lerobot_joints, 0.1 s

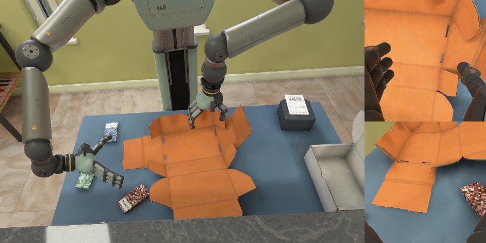R joints 72 47 -116 52 -44 81 96, 513 -294 95, -18 91 -37, 98 20 1, 126, tips 0 -102 125, 23 102 129, 0 102 129, -23 103 129. L joints 92 23 -106 112 -71 -3 88, 433 50 139, -1 -7 -100, 1 100 -7, 99, tips 0 59 145, 23 -57 147, 0 -57 147, -23 -57 147. Torso joints 803. Base. Camera 1023 -93 858, -64 5 -77, 15 99 -6
{"right_j1.pos": 72.1, "right_j2.pos": 46.8, "right_j3.pos": -116.1, "right_j4.pos": 51.6, "right_j5.pos": -44.1, "right_j6.pos": 80.7, "right_j7.pos": 96.4, "right_grip.pos": 100, "right_thumb_x.pos": 0.0, "right_thumb_y.pos": -102.3, "right_thumb_z.pos": 125.0, "right_index_x.pos": 23.0, "right_index_y.pos": 101.9, "right_index_z.pos": 129.0, "right_middle_x.pos": 0.0, "right_middle_y.pos": 102.2, "right_middle_z.pos": 128.7, "right_ring_x.pos": -23.0, "right_ring_y.pos": 102.7, "right_ring_z.pos": 128.8, "left_j1.pos": 92.4, "left_j2.pos": 23.2, "left_j3.pos": -105.9, "left_j4.pos": 112.3, "left_j5.pos": -71.1, "left_j6.pos": -3.1, "left_j7.pos": 87.6, "left_grip.pos": 78, "left_thumb_x.pos": 0.0, "left_thumb_y.pos": 59.0, "left_thumb_z.pos": 145.1, "left_index_x.pos": 23.0, "left_index_y.pos": -57.2, "left_index_z.pos": 146.9, "left_middle_x.pos": 0.0, "left_middle_y.pos": -57.4, "left_middle_z.pos": 146.9, "left_ring_x.pos": -23.0, "left_ring_y.pos": -57.2, "left_ring_z.pos": 146.9, "t1.pos": 803.3, "forward.pos": 0.0, "left.pos": 0.0, "turn_left.pos": 0.0}

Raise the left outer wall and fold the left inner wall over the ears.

{"right_j1.pos": 69.2, "right_j2.pos": 44.7, "right_j3.pos": -113.1, "right_j4.pos": 48.8, "right_j5.pos": -43.3, "right_j6.pos": 79.2, "right_j7.pos": 97.6, "right_grip.pos": 100, "right_thumb_x.pos": 0.0, "right_thumb_y.pos": -103.0, "right_thumb_z.pos": 125.2, "right_index_x.pos": 23.0, "right_index_y.pos": 102.2, "right_index_z.pos": 128.7, "right_middle_x.pos": 0.0, "right_middle_y.pos": 102.9, "right_middle_z.pos": 128.6, "right_ring_x.pos": -23.0, "right_ring_y.pos": 102.6, "right_ring_z.pos": 129.0, "left_j1.pos": 89.3, "left_j2.pos": 14.4, "left_j3.pos": -107.6, "left_j4.pos": 105.4, "left_j5.pos": -71.2, "left_j6.pos": -5.2, "left_j7.pos": 89.6, "left_grip.pos": 79, "left_thumb_x.pos": 0.0, "left_thumb_y.pos": 58.9, "left_thumb_z.pos": 145.0, "left_index_x.pos": 23.0, "left_index_y.pos": -56.9, "left_index_z.pos": 146.8, "left_middle_x.pos": 0.0, "left_middle_y.pos": -57.1, "left_middle_z.pos": 146.8, "left_ring_x.pos": -23.0, "left_ring_y.pos": -56.9, "left_ring_z.pos": 146.8, "t1.pos": 807.8, "forward.pos": 0.0, "left.pos": 0.1, "turn_left.pos": 0.0}
